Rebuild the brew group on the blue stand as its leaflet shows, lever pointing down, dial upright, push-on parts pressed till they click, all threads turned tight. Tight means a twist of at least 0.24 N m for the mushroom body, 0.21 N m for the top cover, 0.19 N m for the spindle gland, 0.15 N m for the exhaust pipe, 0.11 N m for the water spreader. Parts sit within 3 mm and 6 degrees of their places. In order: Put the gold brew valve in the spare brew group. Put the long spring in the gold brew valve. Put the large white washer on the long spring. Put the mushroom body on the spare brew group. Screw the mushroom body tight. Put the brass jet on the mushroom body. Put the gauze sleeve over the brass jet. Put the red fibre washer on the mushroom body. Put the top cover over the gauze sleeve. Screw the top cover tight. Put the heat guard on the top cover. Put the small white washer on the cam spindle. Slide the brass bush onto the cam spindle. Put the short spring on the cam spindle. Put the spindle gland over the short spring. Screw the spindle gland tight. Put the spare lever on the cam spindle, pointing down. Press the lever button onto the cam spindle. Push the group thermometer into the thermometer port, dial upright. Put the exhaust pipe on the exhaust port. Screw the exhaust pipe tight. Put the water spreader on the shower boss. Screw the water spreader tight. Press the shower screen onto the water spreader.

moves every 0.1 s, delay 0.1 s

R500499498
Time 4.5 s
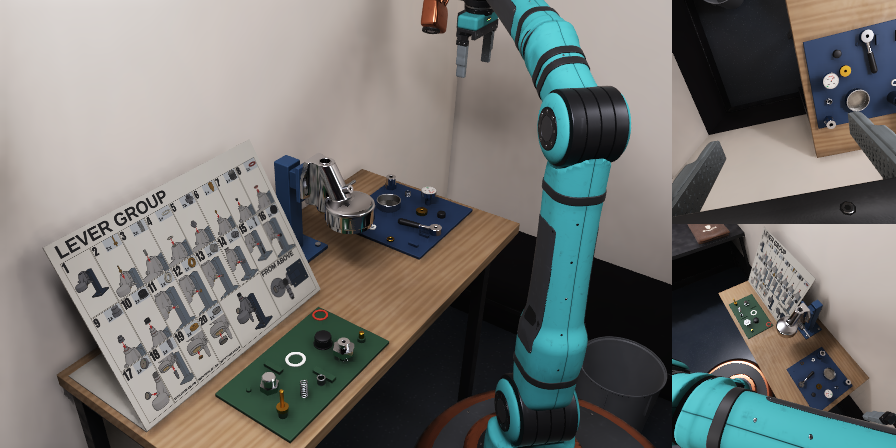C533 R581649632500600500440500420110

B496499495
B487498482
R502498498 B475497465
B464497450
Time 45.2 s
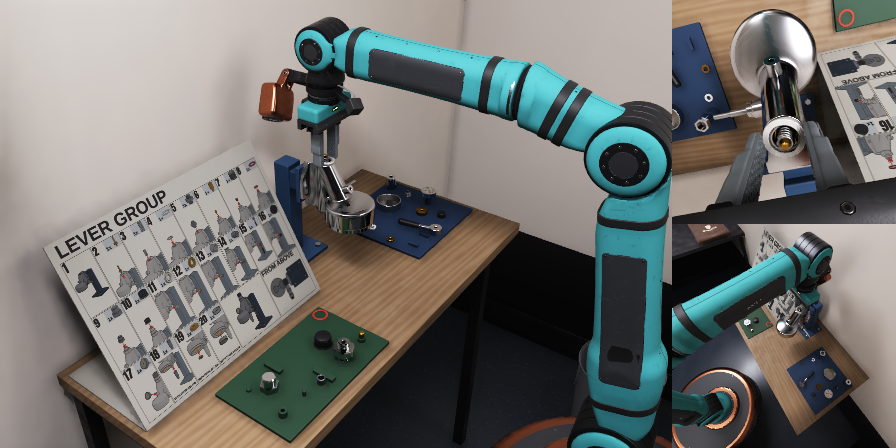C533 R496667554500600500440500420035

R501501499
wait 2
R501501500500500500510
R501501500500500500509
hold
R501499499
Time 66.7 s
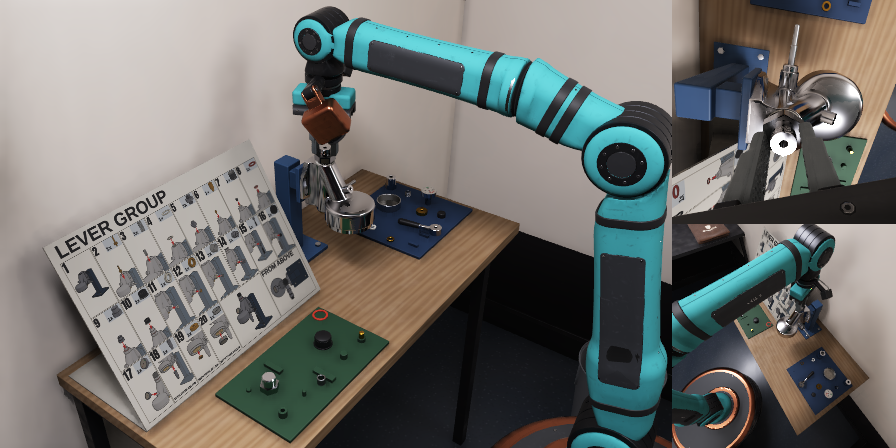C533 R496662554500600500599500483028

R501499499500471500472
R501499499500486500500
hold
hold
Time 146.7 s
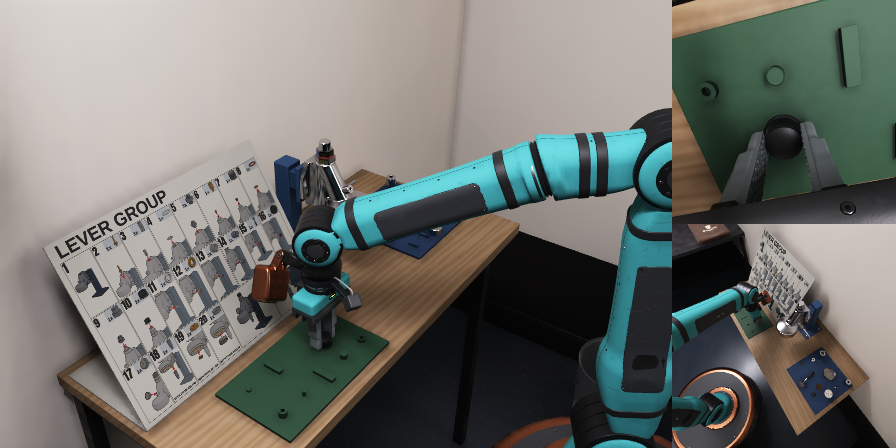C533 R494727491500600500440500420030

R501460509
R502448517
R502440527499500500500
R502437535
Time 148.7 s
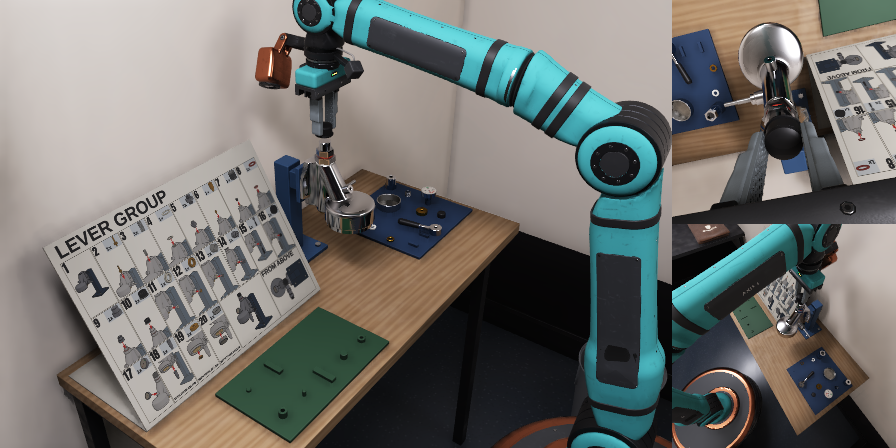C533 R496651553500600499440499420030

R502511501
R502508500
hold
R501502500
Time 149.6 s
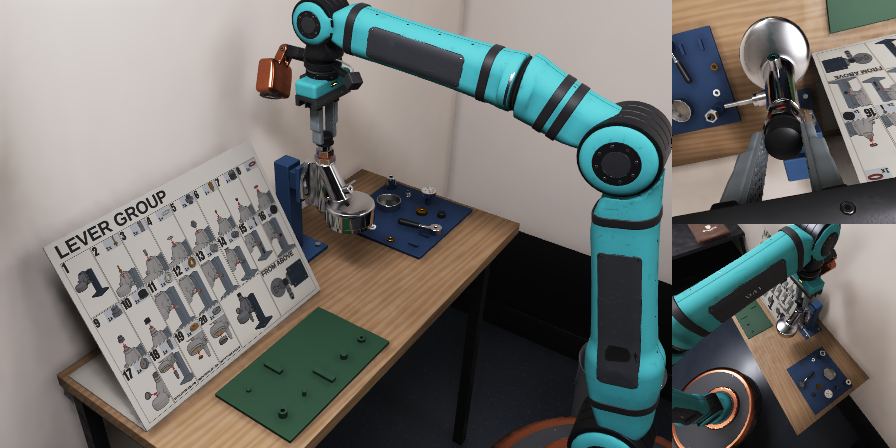C533 R496655554500600500440500420030

R502506500
R501507500
R501506500
R501506500
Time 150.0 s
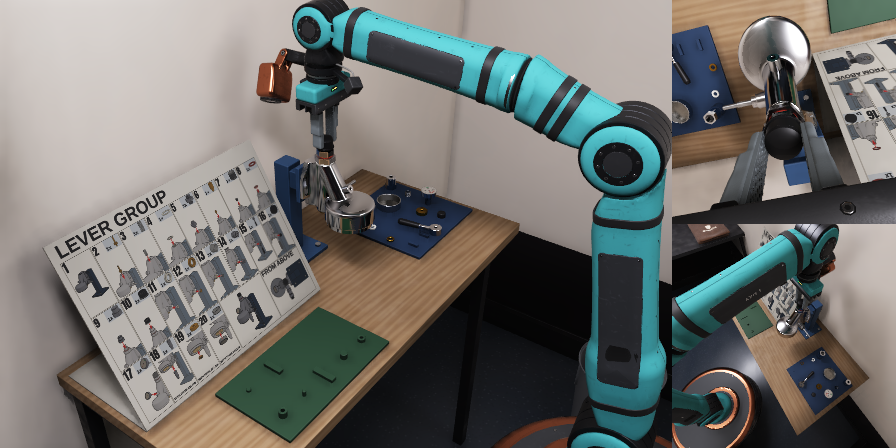C533 R496657554500600500440500420030

R502507500
R501509500
hold
hold
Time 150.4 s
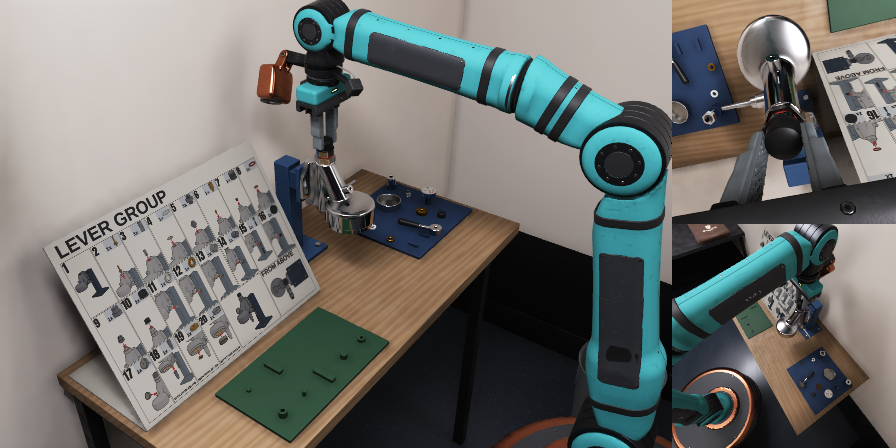C533 R496658554500600500440500420030

hold
R501505500
R501501500
R501497500
R501495500
R502494500
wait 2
R502496500
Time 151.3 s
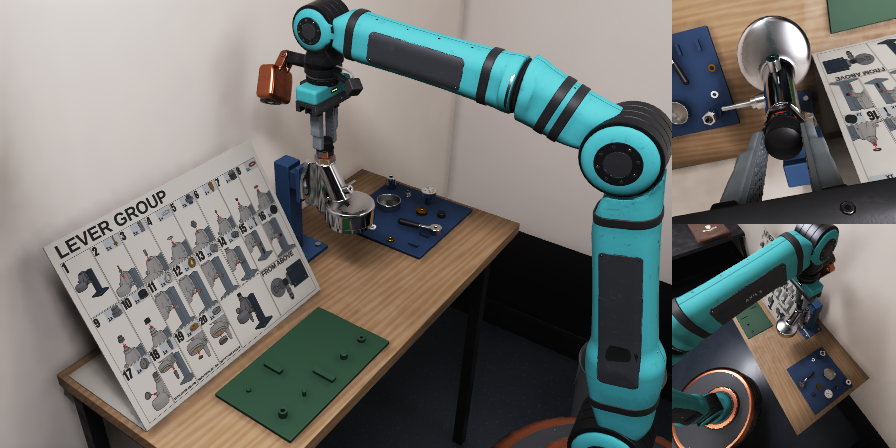C533 R496658554500600500440500420030

R502498500500500500510
R502499500500500500509
hold
hold
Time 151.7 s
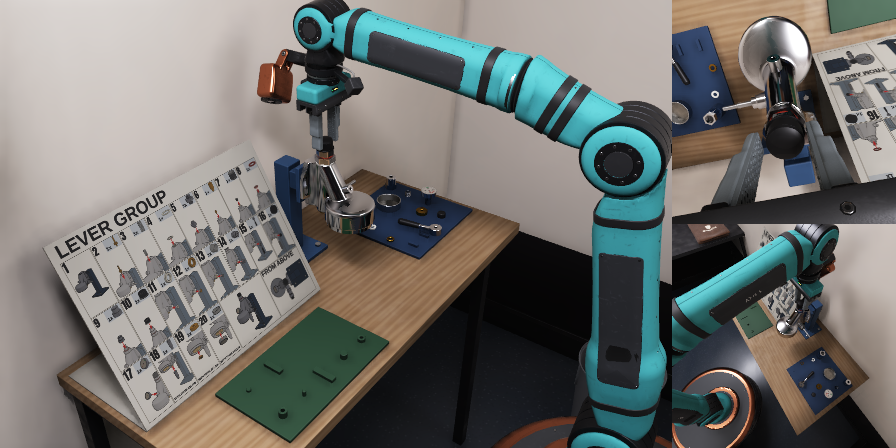C533 R496658554500600500440500420039

hold
R501499499
hold
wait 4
R502490500
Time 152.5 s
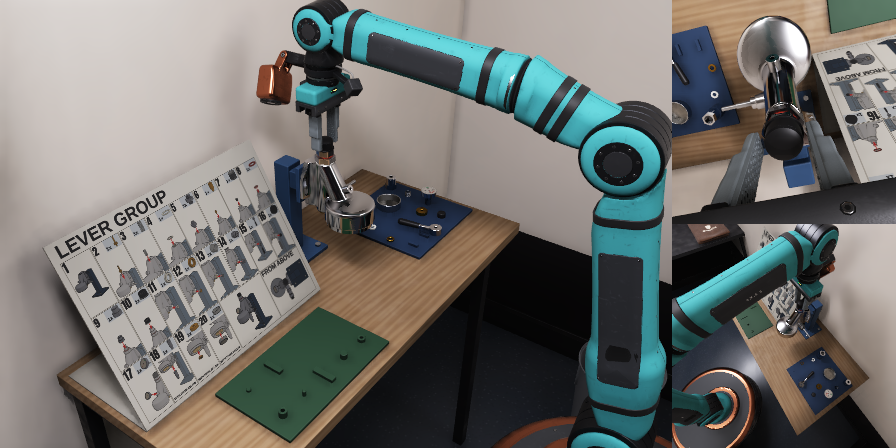C533 R496658554500600500440500420039

R503482500500500500540
R511479501499498500540
R522484503499497499540
R539493507498495499540
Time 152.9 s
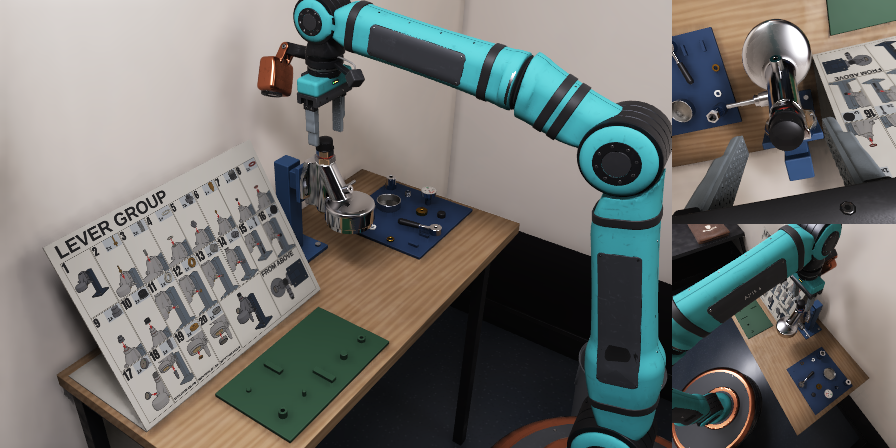C533 R499653554501600499442500419086

R552500510498494498524
R562506517
R565509522500498499500
R566511528501500499500
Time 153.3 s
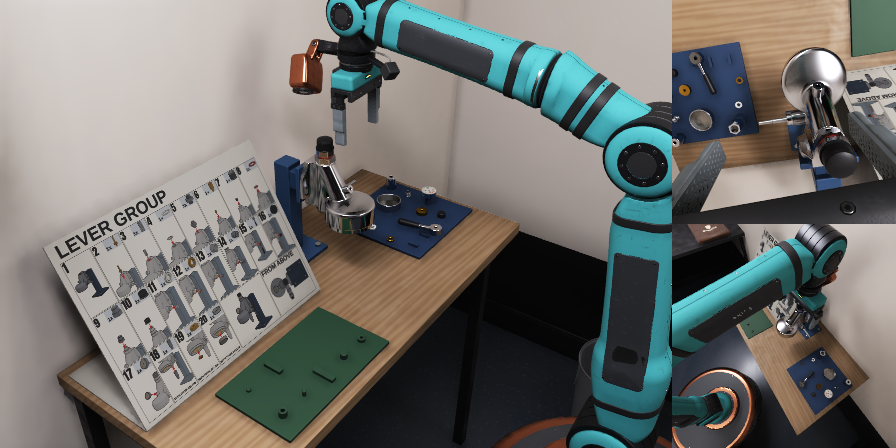C533 R518654559502600497446499416110

R565511530502502500500
R564511531501503500500
R564511531501503501500
R564512531501503501500
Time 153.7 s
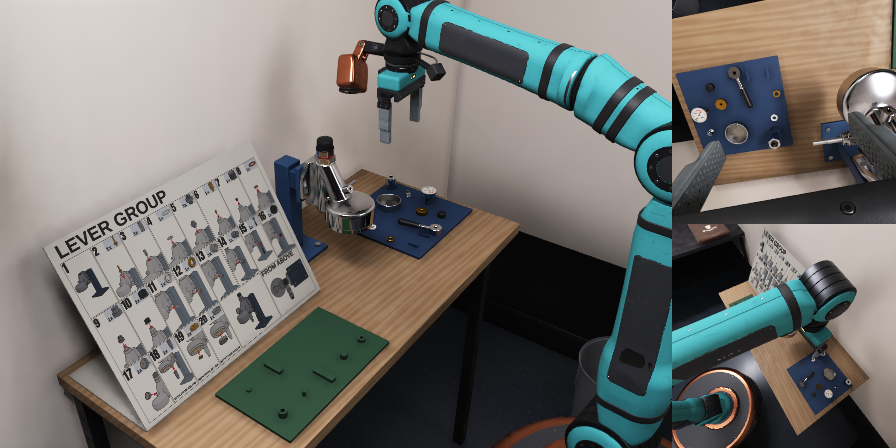C533 R537658569502600498444499417110

R564512530501503501500
R560511529501503501500
R553510526501503500500
R541507520502502500500
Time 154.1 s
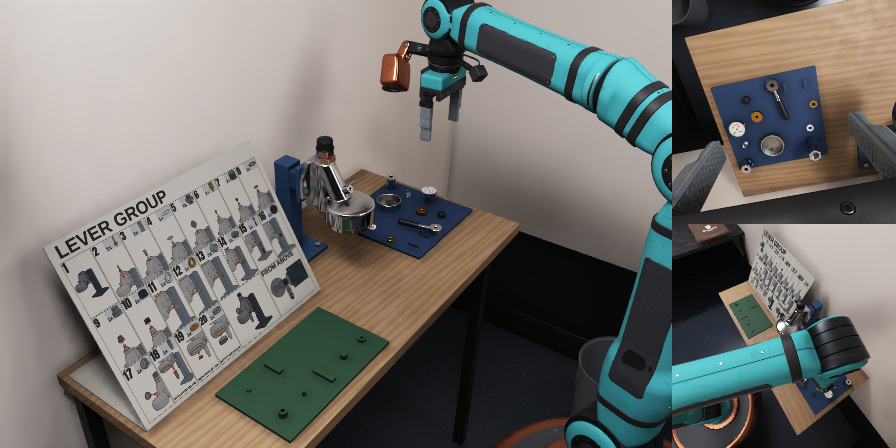C533 R560663580500600498441498419110

R530505515
R517502508501501500500
hold
hold
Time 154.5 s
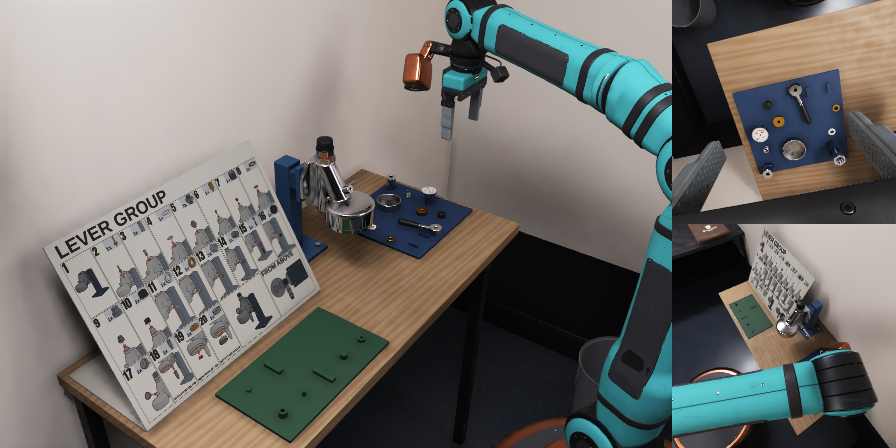C533 R567664584499600499440499420110

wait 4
R500499499
hold
hold
R494508499
R486518500
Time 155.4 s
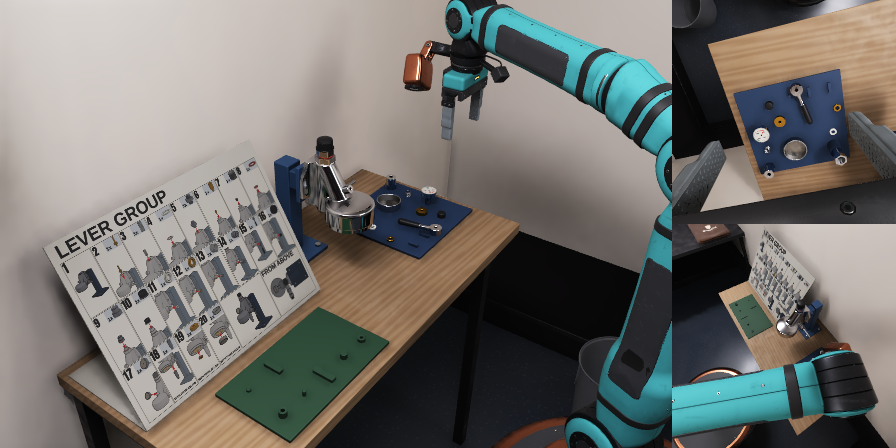C533 R567665584500600500440499420110

R474533502
R465544504499500500500
R458553504
R455557504499500500460
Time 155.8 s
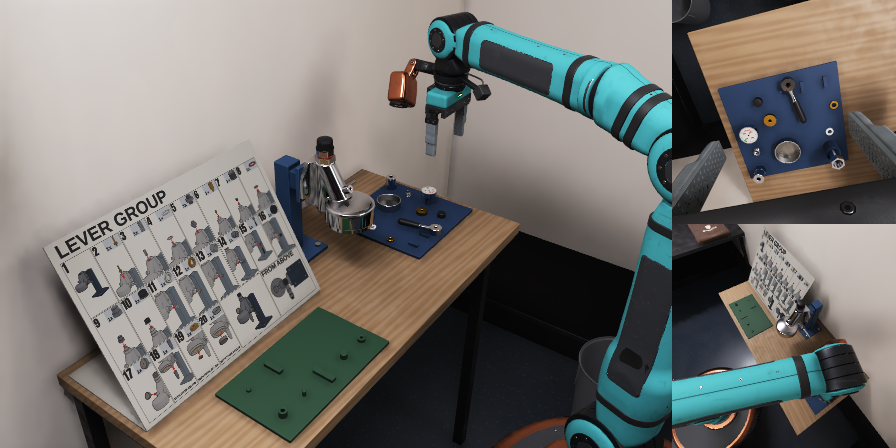C533 R558676585500600499440499420110

R454560504499500501460
R454560504499500501460
R454561505500500501460
R454559505501500501474
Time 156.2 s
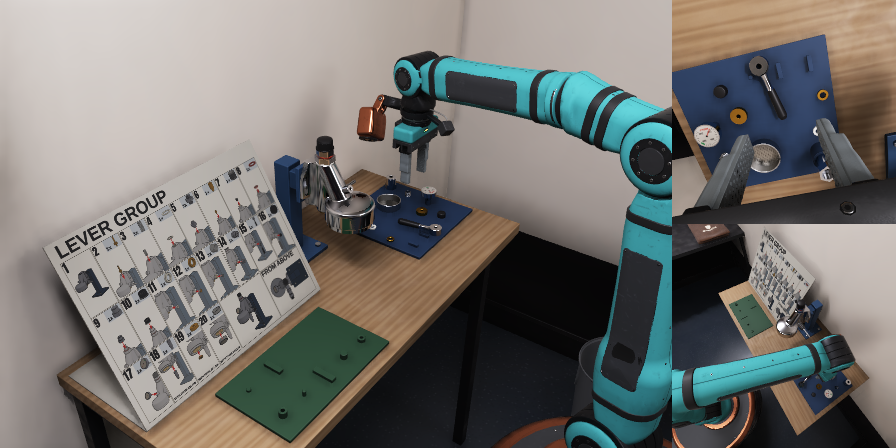C533 R540700587500600497440498420036

R456557504
R459551503
R467540501502500500500
R477528501
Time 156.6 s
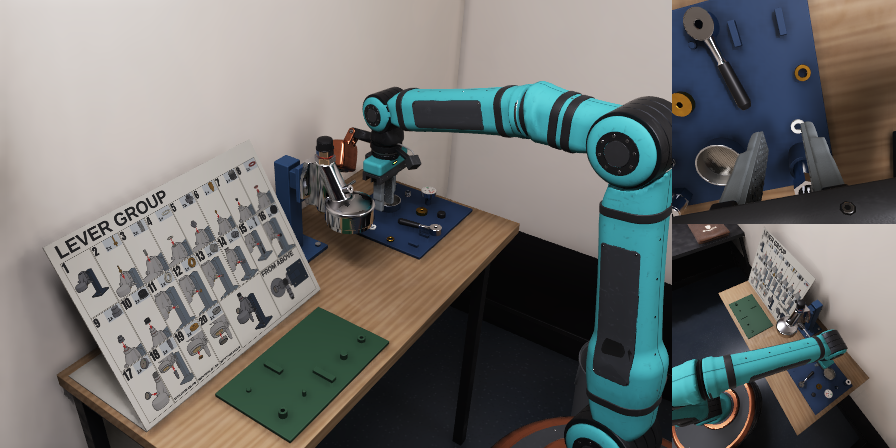C533 R526718589500600499440499420031

R487515500
hold
hold
hold
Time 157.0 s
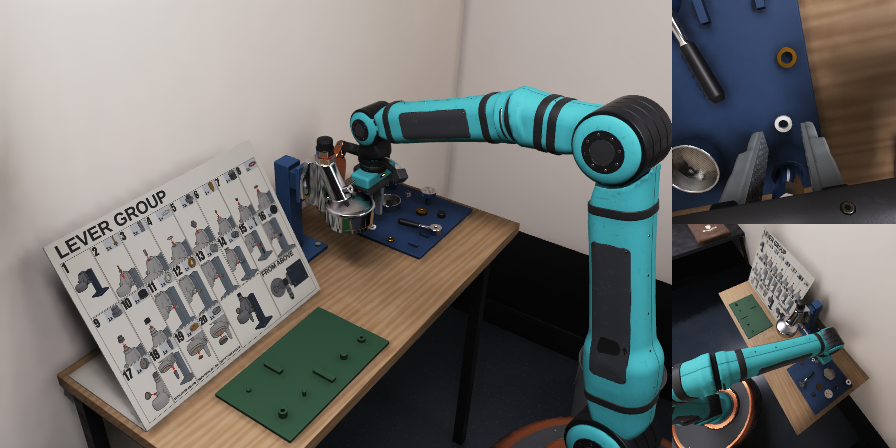C533 R522722589500600500440500420031

hold
hold
hold
R502498500
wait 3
R500505500
R500512500
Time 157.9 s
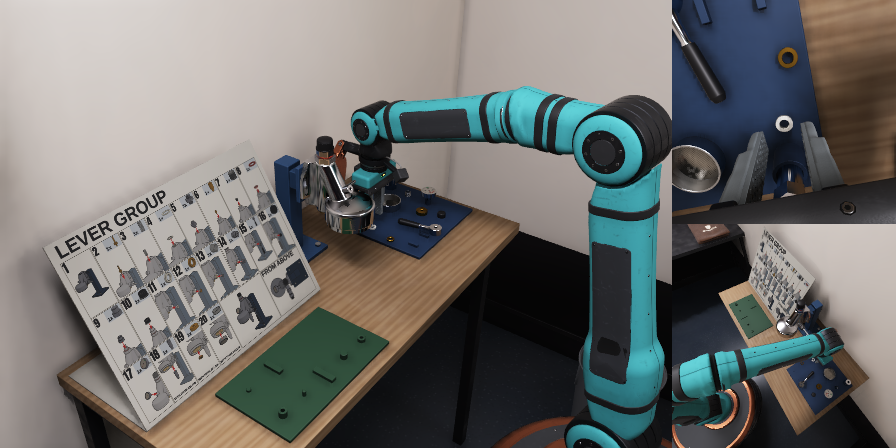C533 R523722589500600500440500420031

R500516500
R500515499
R501512499
R501509499
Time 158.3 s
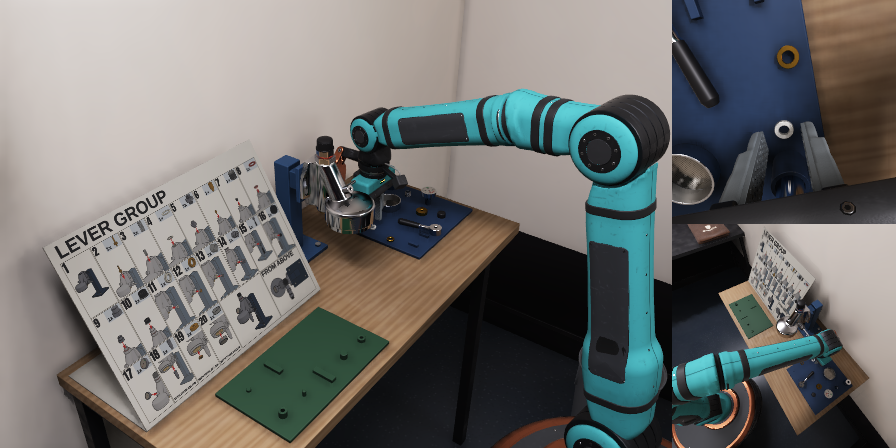C533 R522727589500600500440500420031

R501505500
hold
hold
R501499499500500500469
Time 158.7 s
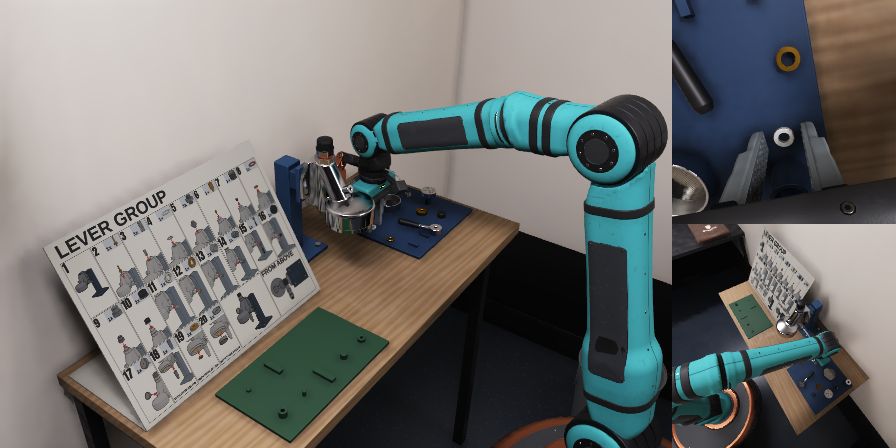C533 R522729589500600500440500420031

hold
hold
hold
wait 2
R501492499499500501500
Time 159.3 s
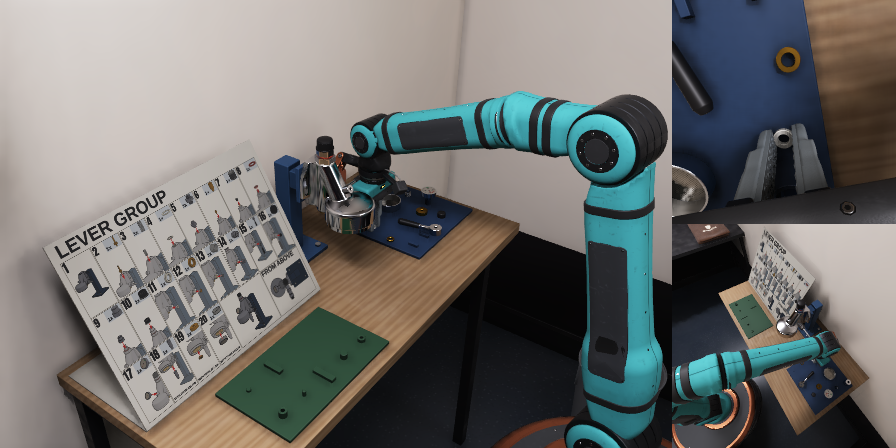C533 R522729589500600500440500420016

R501485498497500502500
R501479494489500507500
R500477490480500513500
R498474486472500520500
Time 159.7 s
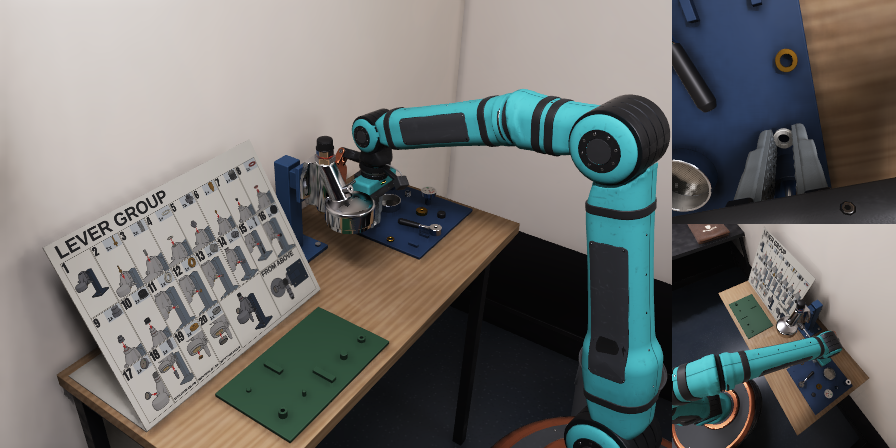C533 R522726588497600496440495420016

R495469485468499525500
R492465486467498528500
R490463487466497530500
R489462489467497531500
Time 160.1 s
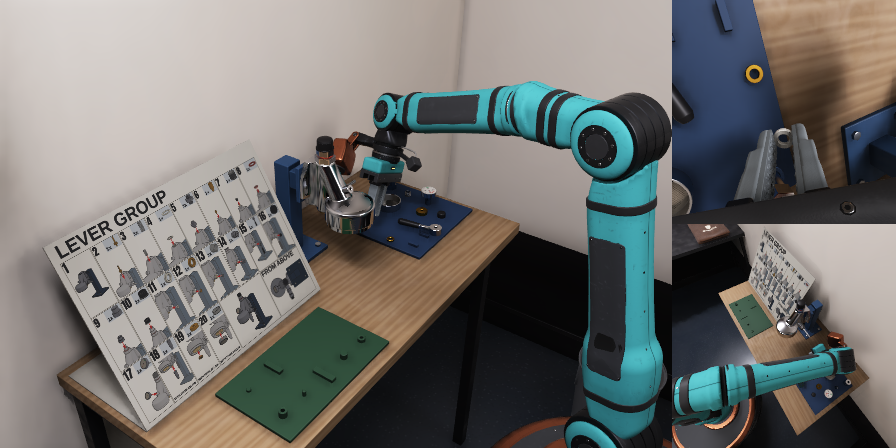C533 R521715583470586459450449430016

R489460490467496532500
R490459491469496533500
R491460492469496534500
R493462493471496533500
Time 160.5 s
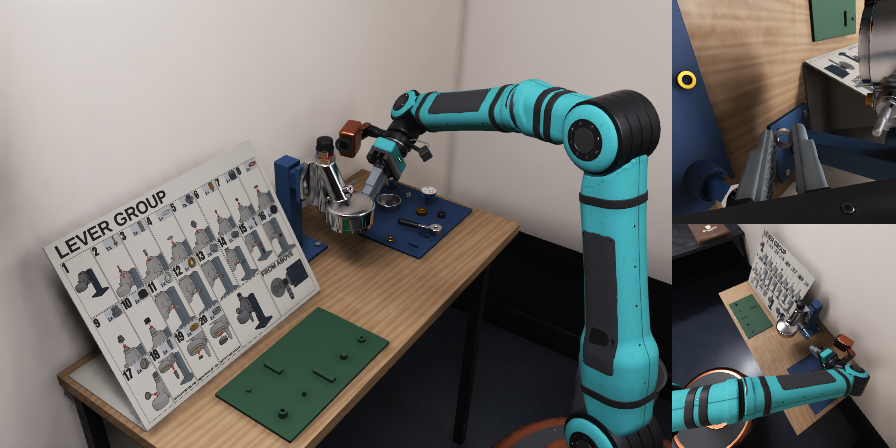C533 R517702580447549431478414455016

R494464493473496532500
R495472493479497526500
R496480493485498518500
R497489495491499510500
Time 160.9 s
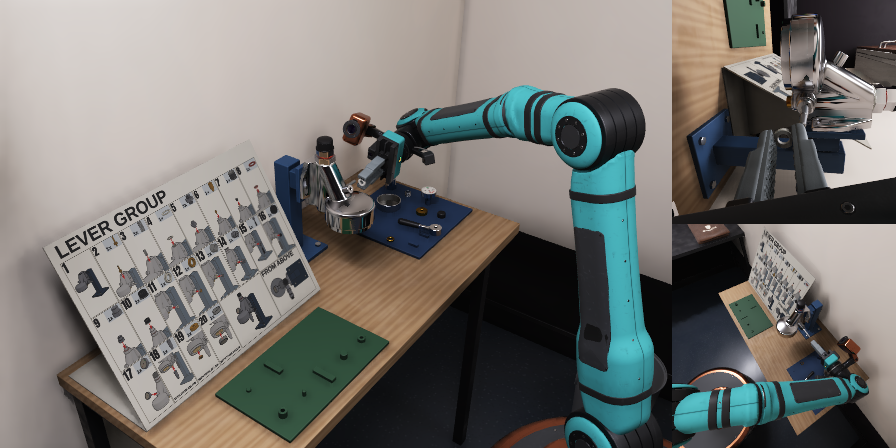C533 R515692578440512421509403479016

hold
hold
hold
hold
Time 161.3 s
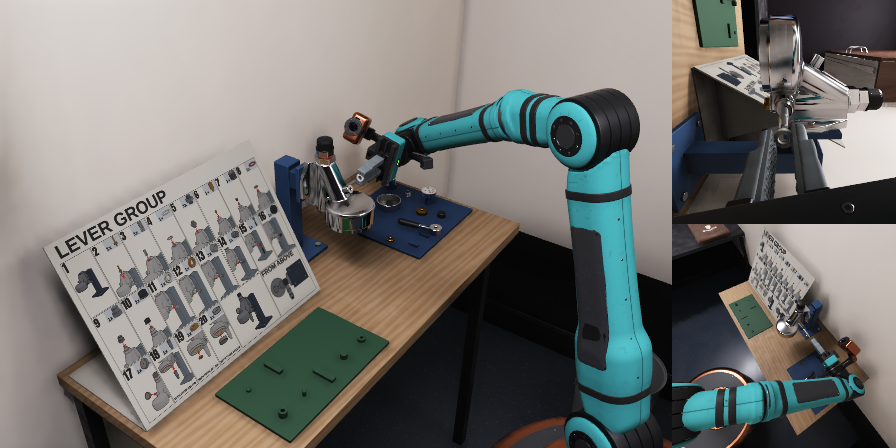C533 R514689577440500420518403487016

hold
hold
R500499498
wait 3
R497498495
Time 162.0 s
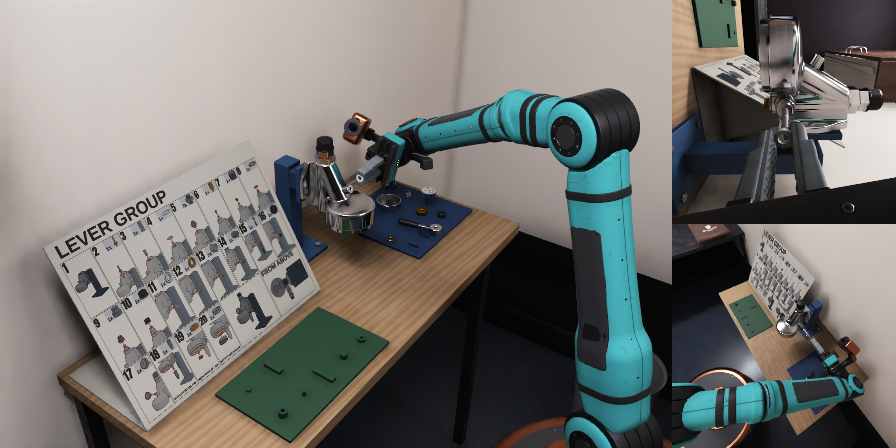C533 R514689576440500420518402487016

R495498492
R493498490
R494499490
R495499492
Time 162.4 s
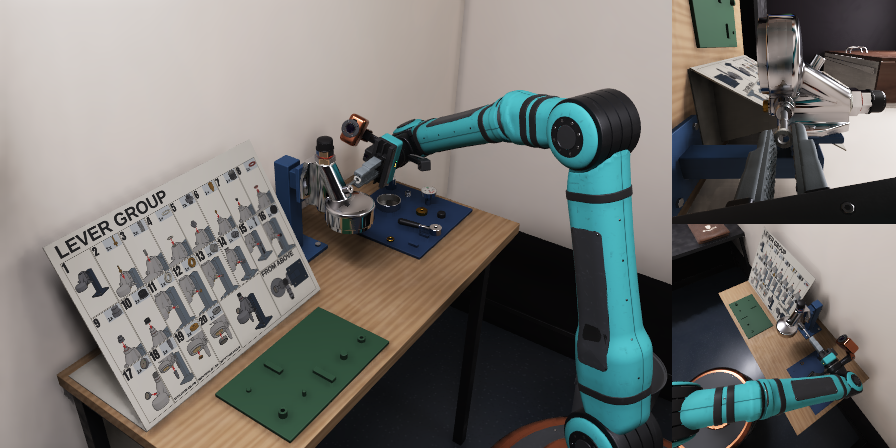C533 R512689574440500420518402487016

R497499494
hold
hold
R500499499
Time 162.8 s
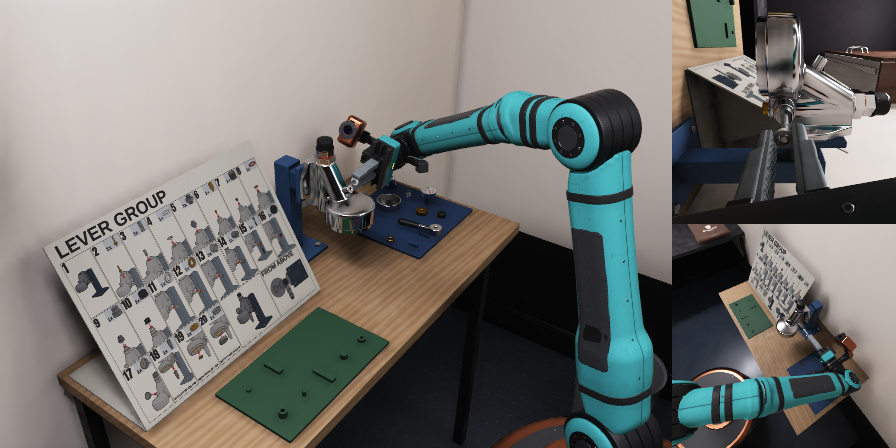C533 R511689572440500420518402487016

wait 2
R498499495
R495499491
R492499488
R492499488
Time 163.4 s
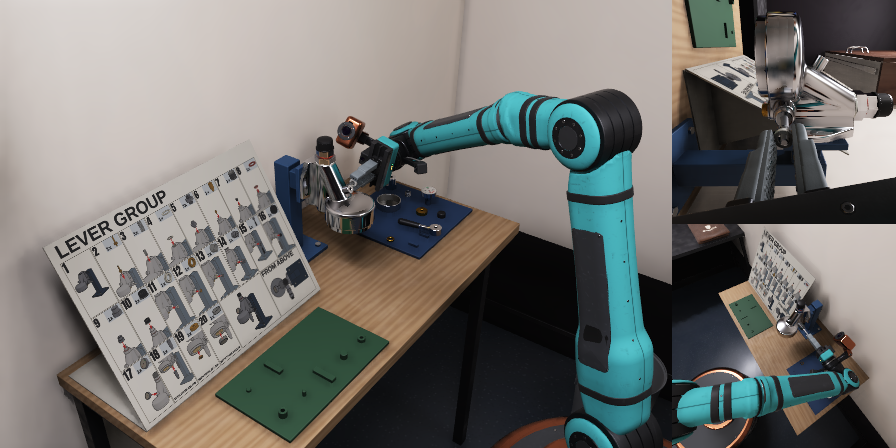C533 R509689570440500420518403487016

R493499490
R496499493
R498499496
hold
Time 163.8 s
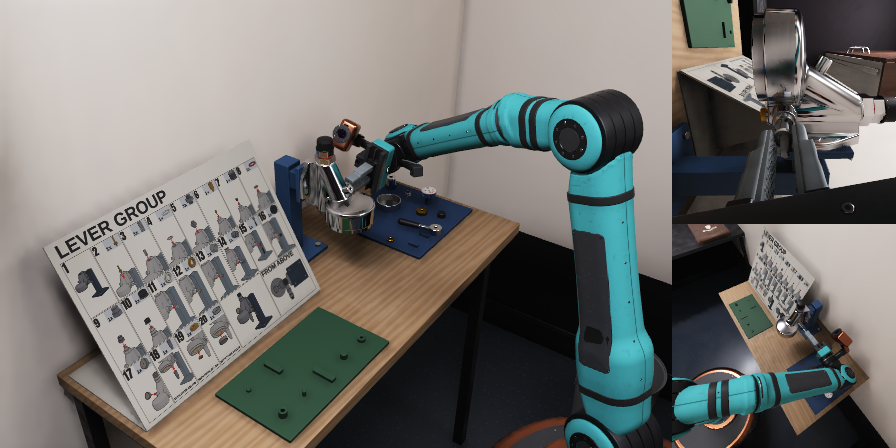C533 R507689568440500420518402487016

R500499498
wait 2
R497499494
R493499489
R491499486
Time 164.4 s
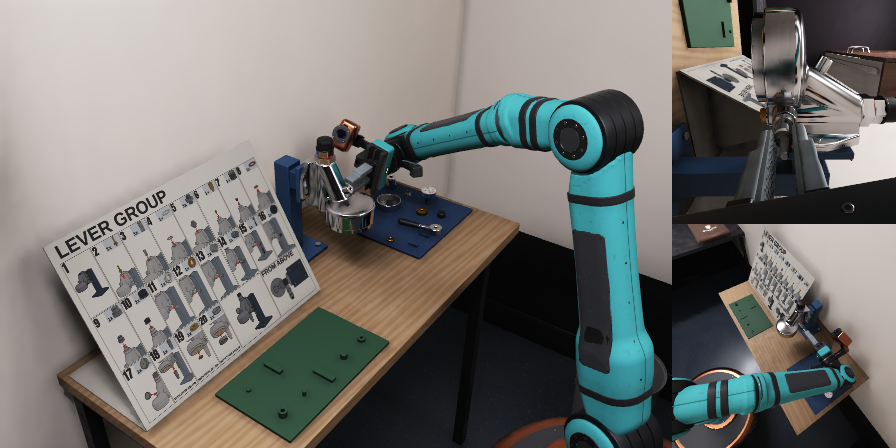C533 R507689567440500420518402487016

R492499487
hold
R498499496500500500510
R500499498500500500509
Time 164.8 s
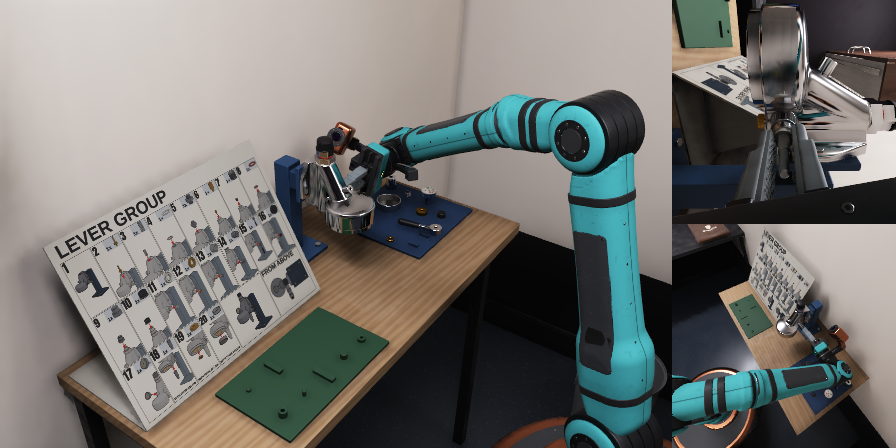C533 R504689564440500420518402487016

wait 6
R501499500
hold
hold
hold
R507498507
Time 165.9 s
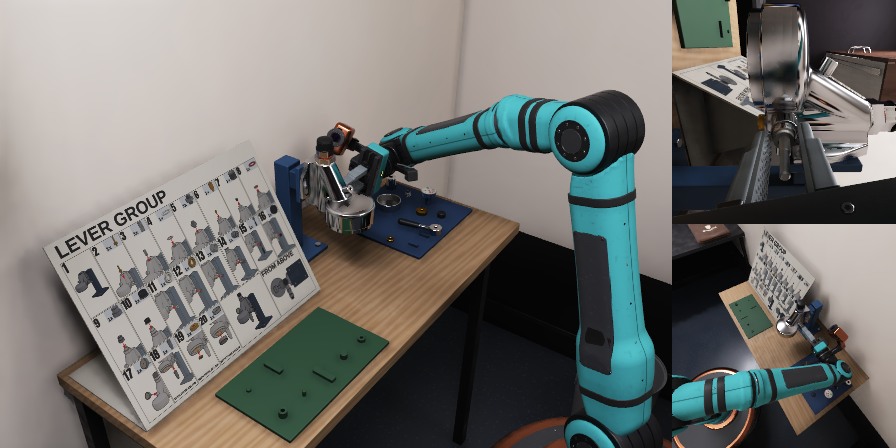C533 R504689563440500420518402487025

R513498516
R519499524
R521499527500500500506
R521501524502499498500
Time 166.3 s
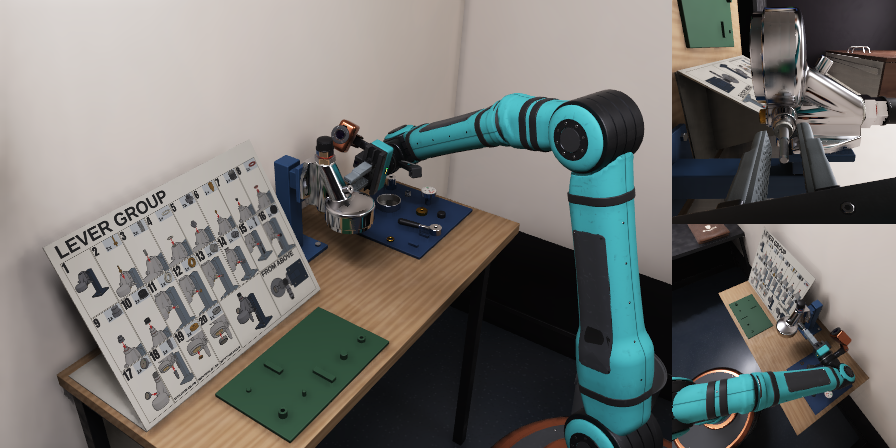C533 R508689569440500420518402487025

R521505519506498495500
R521512510514496486500
R522521504522495477500
R522528499528497469500
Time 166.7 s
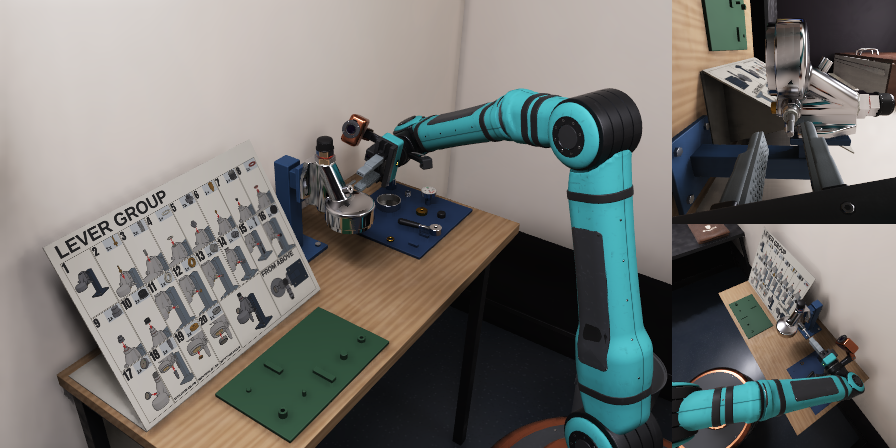C533 R515692575443513419509403478031

R521532499532500466500
R519533499535503465500
R518534500537505465500
R518534501538506466500
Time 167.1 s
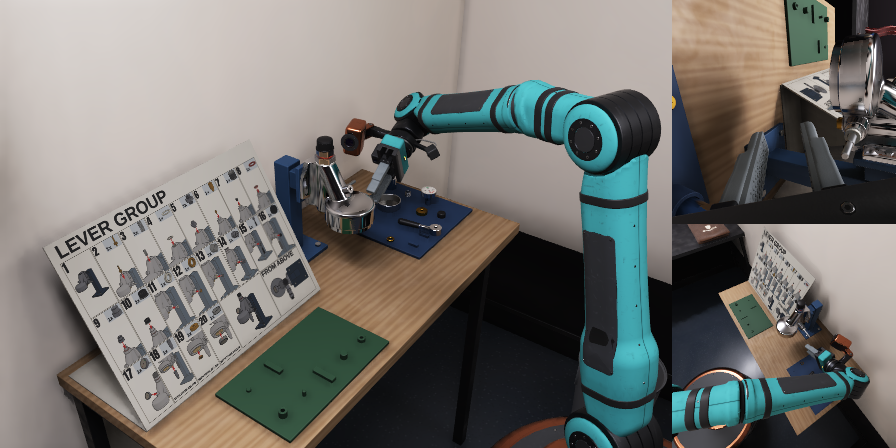C533 R521702575455555429477417449031

R519534501539506467500
R519533502540507470500
R519531502540506474500
R516524501534504481500
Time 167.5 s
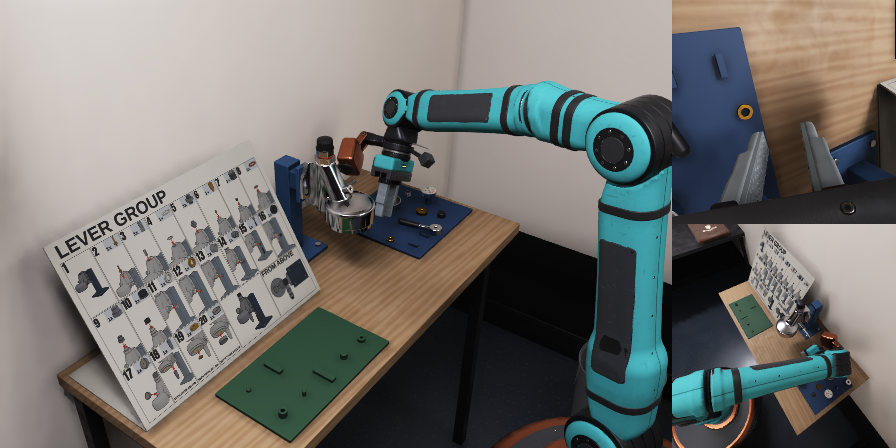C533 R528716576485594471445467423031

R511517501526503487500
R506509500515501493500
R503504500508501497500
hold
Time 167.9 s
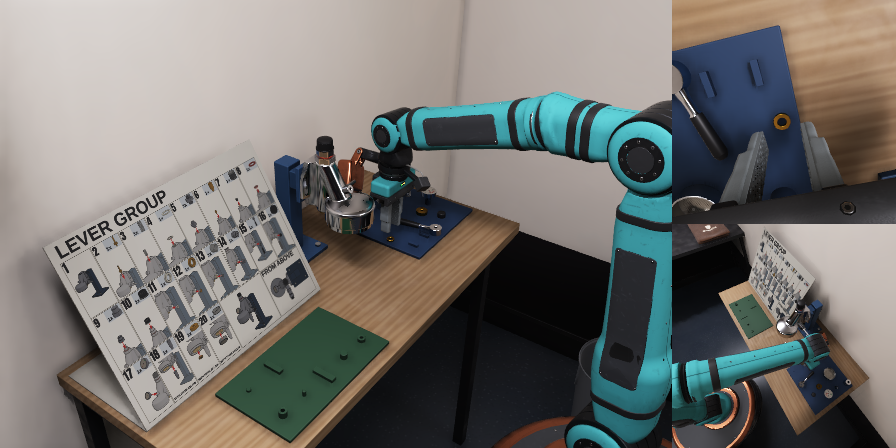C533 R532722576499600499440498420031

R501500499501500500500
hold
hold
hold
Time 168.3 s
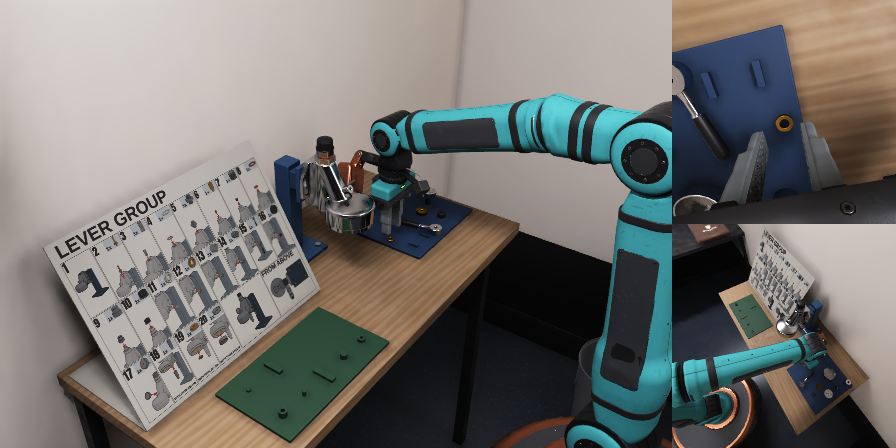C533 R532722576500600500440500420031

R501505499
R500511499
R500515500
R500515500
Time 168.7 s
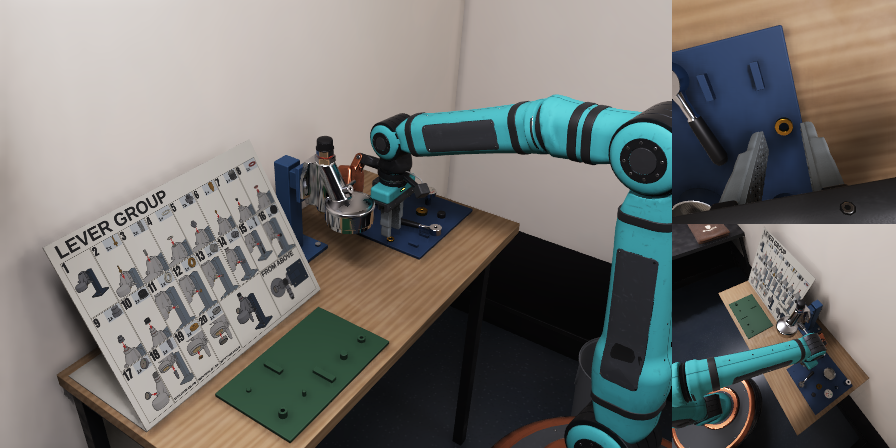C533 R532725576500600500440500420031

R501513499
R501510499
hold
R500502500500500500500
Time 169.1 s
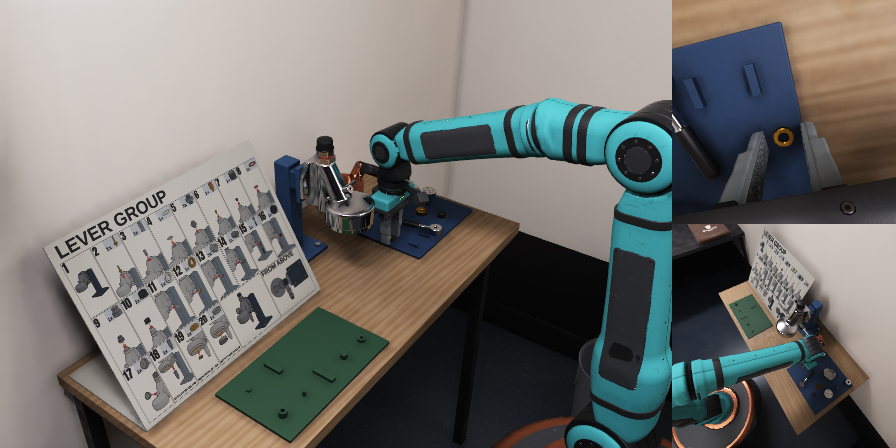C533 R532729576500600500440500420031

hold
R501499499500500500469
hold
hold
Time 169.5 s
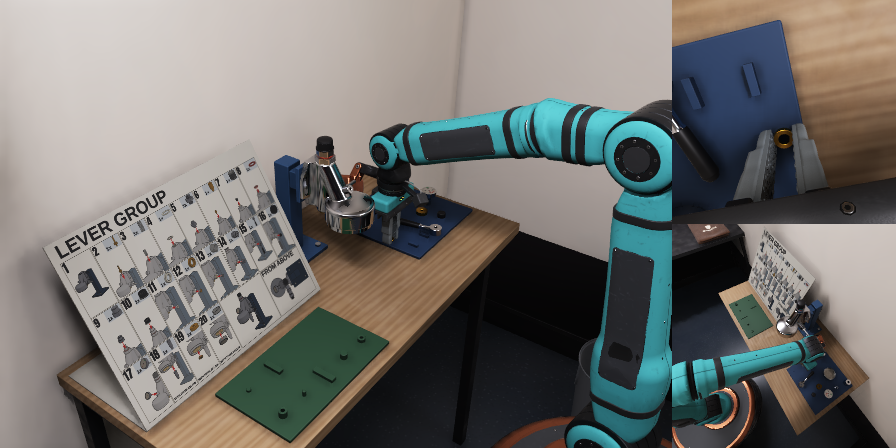C533 R532729576500600500440500420016

hold
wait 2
R500491500499500501500
R499483500496501502500
R494475500487501507500
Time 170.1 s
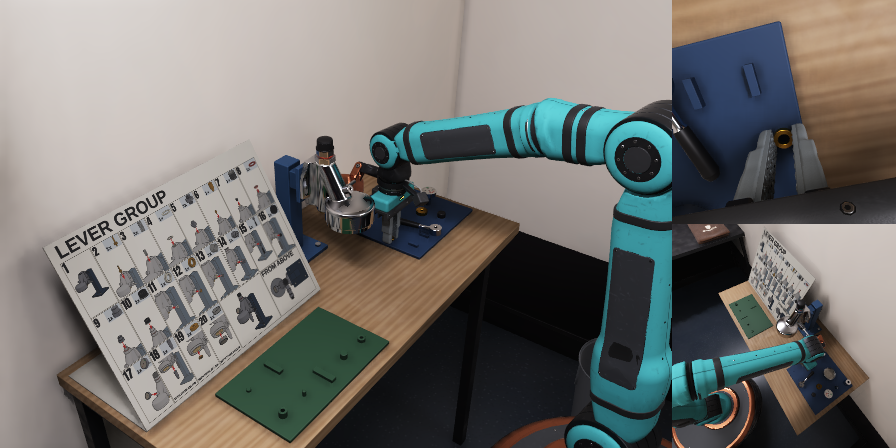C533 R532727576499600499440498420016

R489471499478501513500
R485469499470500520500
R483467499466500525500
R482465500465499529500
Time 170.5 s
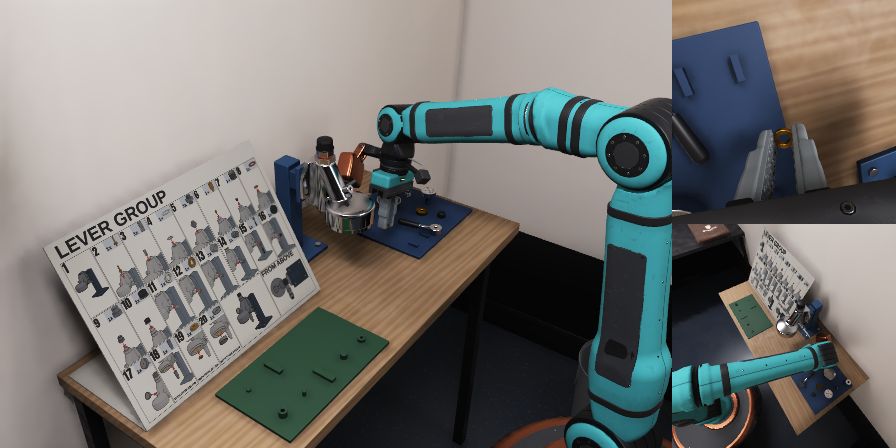C533 R528719576484595475442470424016

R482463501465498531500
R483462502466497533500
R484461503467496534500
R484460503468496535500
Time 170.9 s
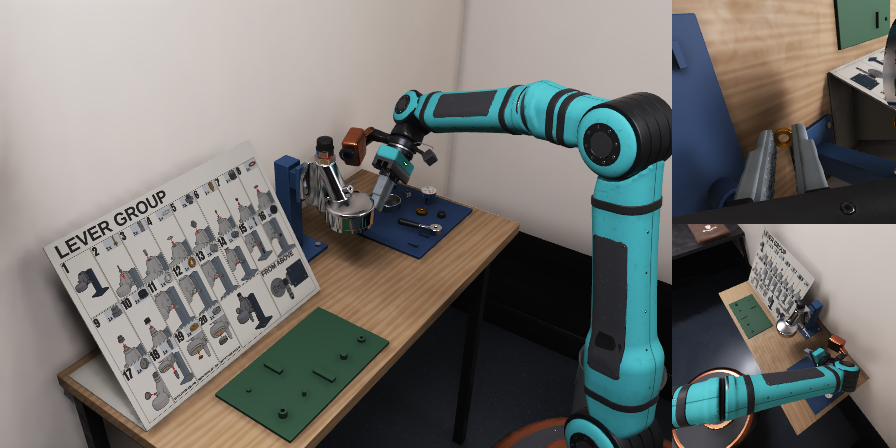C533 R521705576453562437467422448016

R485461504469496536500
R487463504472496535500
R489467504475497532500
R491475499482498524500
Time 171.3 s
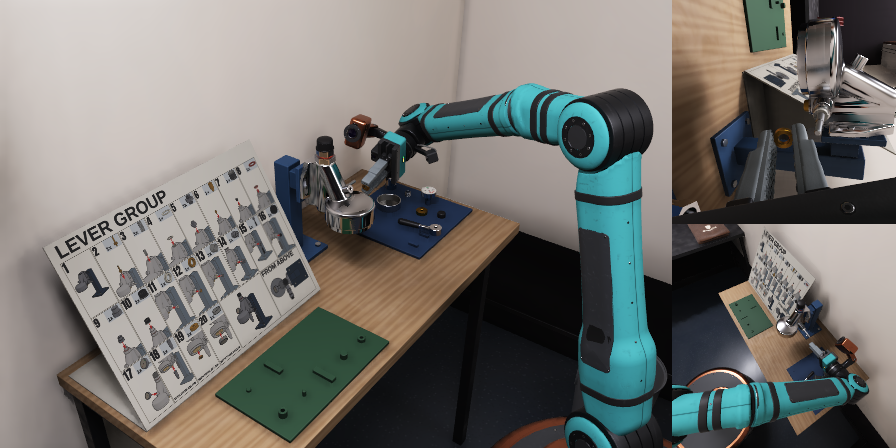C533 R517694577441522423500404473016

R491484494488499515500
R490492488
R490496486
R491498488499500501500
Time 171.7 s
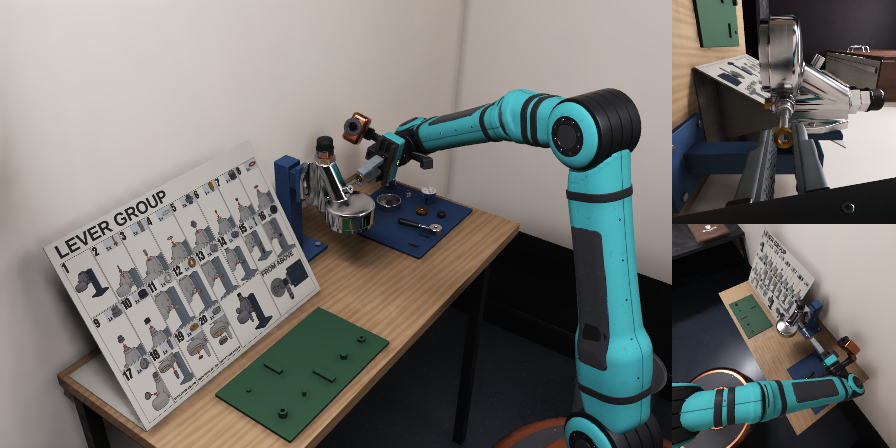C533 R513689575440500420517402486016

R494499491
R497499495
R499499497
hold
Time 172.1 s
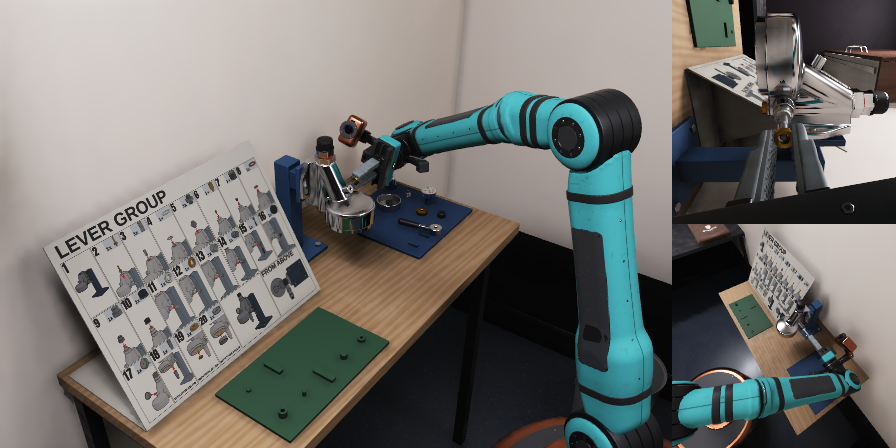C533 R511689573440500420518402487016

hold
hold
R497499495
R494499491
R492499488
